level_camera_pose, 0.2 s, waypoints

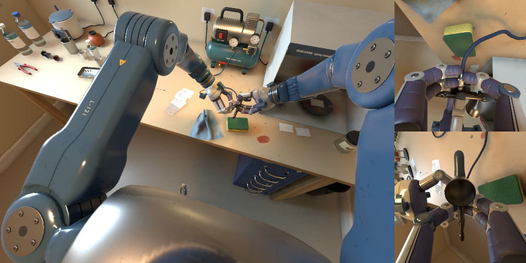R 168 533 437, -58 74 34, 66 67 -33, 1, tips 0 -8 145, 12 10 145, -12 10 145. L 143 568 443, 66 67 -34, 39 8 92, 1, tips 0 11 131, 12 -5 131, -12 -9 132. Camera 676, -1 86 51, 100 1 0
R542633359442574534566567467001t500500500i500500500m500500500 L536642361566567466539508592001t500500500i500500500m500500500

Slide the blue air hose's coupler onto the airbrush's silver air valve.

R542634359441574534566567467000t500532479i500473485m500473484 L536641361566567466539508592000t500478482i500518487m500520487
